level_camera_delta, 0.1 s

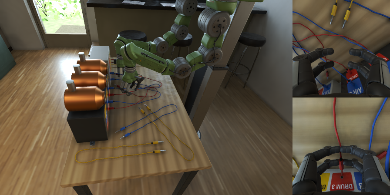R -155 651 991, -3 100 -1, 13 0 -99, 0, tips 18 -7 129, 18 5 130, -18 11 129, -18 -12 129. L -58 575 704, 1 100 -1, -57 0 -82, 33, tips 18 25 131, 18 -25 130, -18 -25 131, -18 25 131. Base. Camera 672, 4 66 75, 100 -6 0

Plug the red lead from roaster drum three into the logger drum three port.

R494499498500500500500t500520484i500470472m500471476r500530477 L500500500500500500501t500500500i500500500m500499500r500500500 B500500500
